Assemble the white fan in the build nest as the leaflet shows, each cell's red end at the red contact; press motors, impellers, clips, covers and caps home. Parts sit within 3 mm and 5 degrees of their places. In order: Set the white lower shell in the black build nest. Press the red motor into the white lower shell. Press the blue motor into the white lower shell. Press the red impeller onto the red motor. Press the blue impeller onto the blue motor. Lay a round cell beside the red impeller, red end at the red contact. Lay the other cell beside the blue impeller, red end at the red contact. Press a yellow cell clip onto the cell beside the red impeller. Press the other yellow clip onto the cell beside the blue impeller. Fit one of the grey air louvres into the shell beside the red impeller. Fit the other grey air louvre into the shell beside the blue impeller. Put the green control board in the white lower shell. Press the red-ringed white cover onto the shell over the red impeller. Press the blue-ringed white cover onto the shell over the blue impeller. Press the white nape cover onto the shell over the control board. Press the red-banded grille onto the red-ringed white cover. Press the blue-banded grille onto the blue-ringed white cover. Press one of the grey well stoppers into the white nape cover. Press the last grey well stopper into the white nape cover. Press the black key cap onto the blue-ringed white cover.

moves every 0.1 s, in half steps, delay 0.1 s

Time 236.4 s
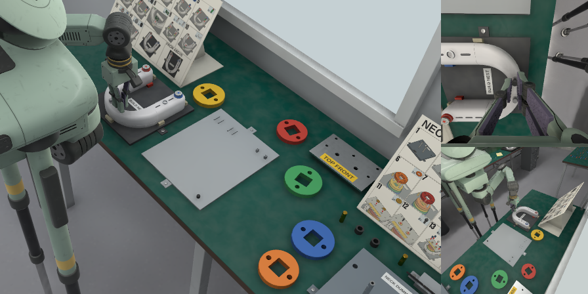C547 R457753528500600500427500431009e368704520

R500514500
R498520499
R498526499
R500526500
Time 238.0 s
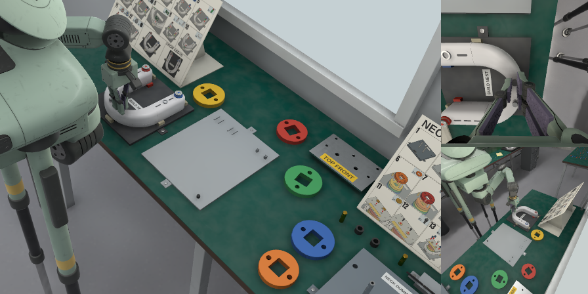C547 R457755528500600501427501431009e368706520

hold
hold
hold
hold
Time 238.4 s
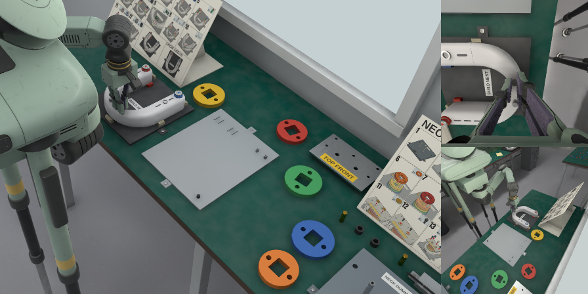C547 R457755528500600501427501431009e368706520

R500504500
R500508500500500500512
R500508500
hold
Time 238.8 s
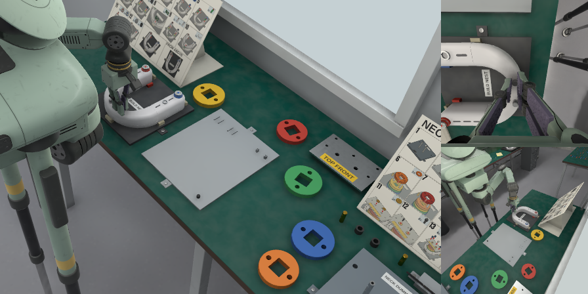C547 R457756528500600501427501431013e368706520

R500500500
hold
hold
R512486492
R529472479
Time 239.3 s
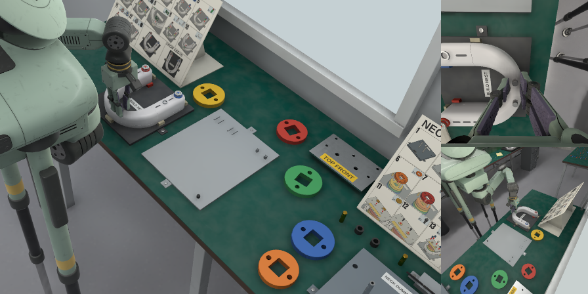C547 R457756528500600501427501431021e368706520

R560474458
R589484439
R602494427
R601498422e634456577
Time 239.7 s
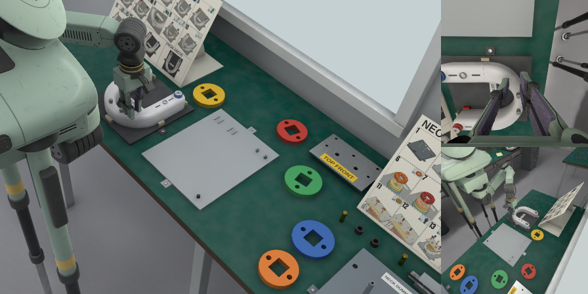C547 R469752520500600501427501432021e379697530

R599500415498500499500e648472574
R597502410e662496570
R587500404e668502553
R580500397e670502535
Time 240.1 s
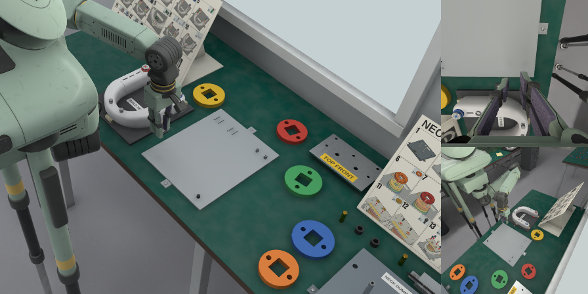C547 R487751505499600501427500431021e410690545

R572502392e675510517
R567506386e677512501
R562518389e672522485
R556532399e652516471
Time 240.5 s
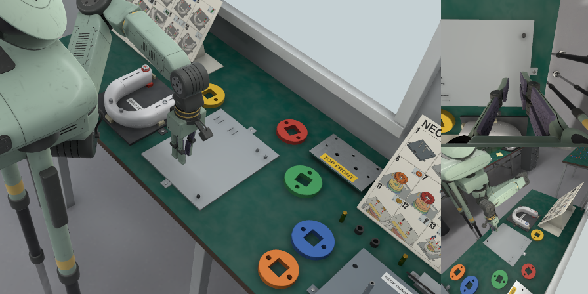C547 R505752480500600501427500432021e448691549

R540550425
R524558458
R508544484
R501520496
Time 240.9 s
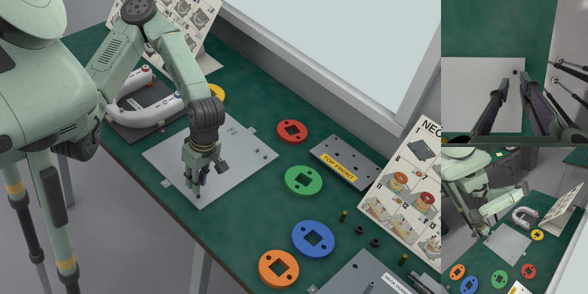C547 R514761464499600501427500431021e472693543

hold
hold
R499512502
R499520502
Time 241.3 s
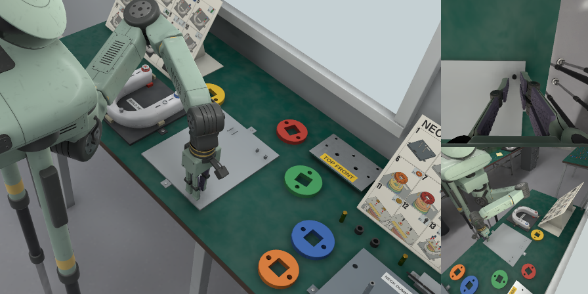C547 R514763464500600500427500431021e473694544

R499520502500498500500
R500514500500498500479
R500508500500500500500
R500504500500502500500
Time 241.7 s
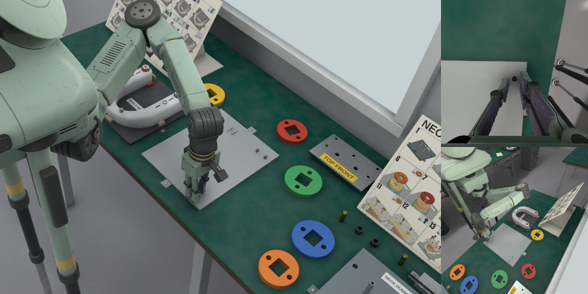C547 R514767464500600500428500431021e473696544

hold
R500500500
hold
hold
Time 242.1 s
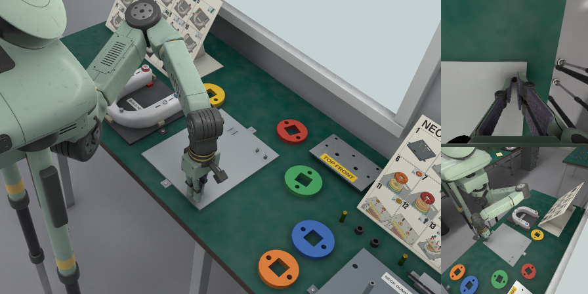C547 R514768464500600500427500431009e473696544

R499472504
R495442513
R483424547
R471426583
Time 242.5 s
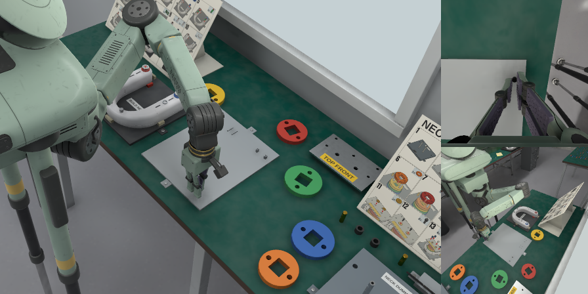C547 R514762465500600500427500431009e471694544

R460450613
R453478628e355546536
R450494637
R450500637
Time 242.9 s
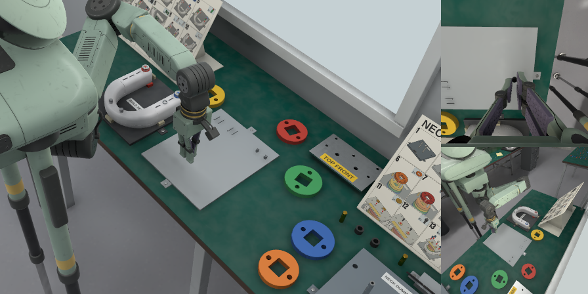C547 R506751486501600499427500431009e444698552

R449500639502498501500e352516486
R448500634e367506474
R450500637e385492464
R451502633e402496464
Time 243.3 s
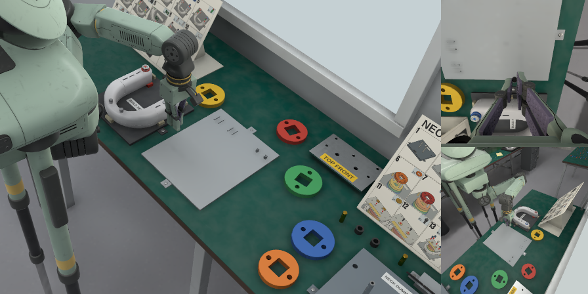C547 R496750514501600499428500431009e414705551

R459504611e433504473
R468506586502498501500
R481508551
R493506519
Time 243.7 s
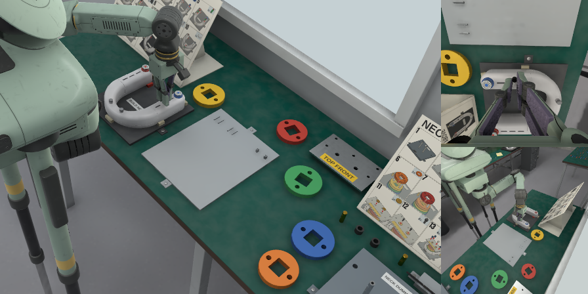C547 R487751538500600499428500430009e398706545

hold
hold
hold
R500504500
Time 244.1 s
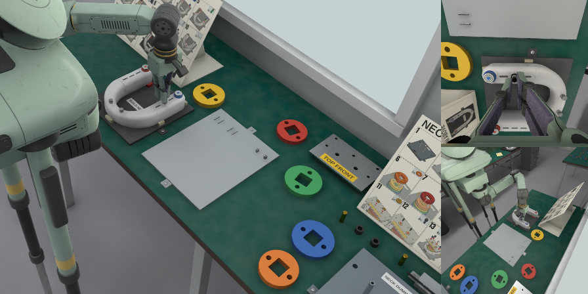C547 R486752540500600500428500430009e397706545

R500508500
R500514500
R500520500
R500526500
